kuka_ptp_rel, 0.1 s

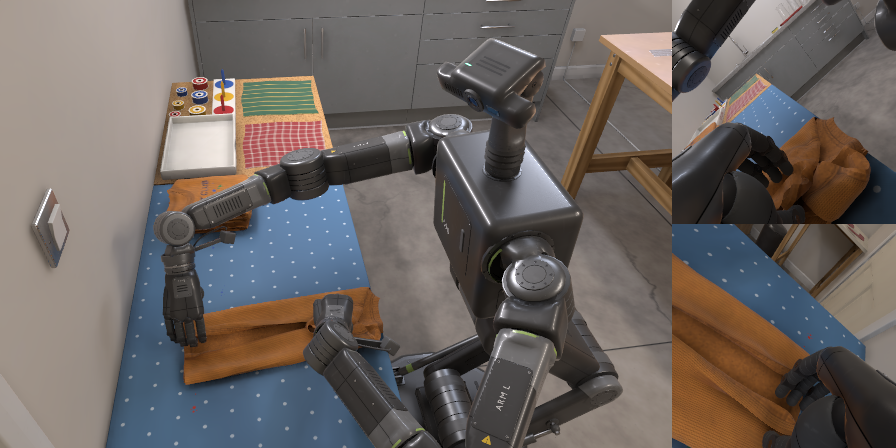R joints 85 3 -75 33 106 -75 -71, 618 4 828, 0 -2 -100, -7 100 -2, 34, tips 14 22 124, 21 72 125, 4 71 125, -13 72 121, -28 74 109. L joints 73 54 -82 121 115 -45 -55, 324 54 846, -7 -32 -94, 20 92 -33, 31, tips 15 -24 124, 21 -70 126, 4 -70 125, -13 -70 121, -28 -73 110. Torso joints 223. Base. Camera 455 707 1714, -13 -74 -66, -99 15 2

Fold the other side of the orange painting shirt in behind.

R: PTP_REL {A1 -0.64, A2 -0.08, A3 1.11, A4 -0.49, A5 0.84, A6 0.25, A7 -1.07}
R: GRIP(35.2)
R: SET_middle({middle_x 0.0, middle_y 1.1, middle_z 0.0})
R: SET_ring({ring_x 0.0, ring_y 0.9, ring_z 0.0})
R: SET_little({little_x -0.1, little_y 1.2, little_z 0.0})
L: PTP_REL {A1 1.07, A2 0.43, A3 -0.29, A4 0.78, A5 -1.41, A6 -0.23, A7 2.25}
L: GRIP(33.8)
L: SET_middle({middle_x 0.0, middle_y -1.3, middle_z 0.0})
L: SET_little({little_x 0.0, little_y -1.0, little_z 0.0})
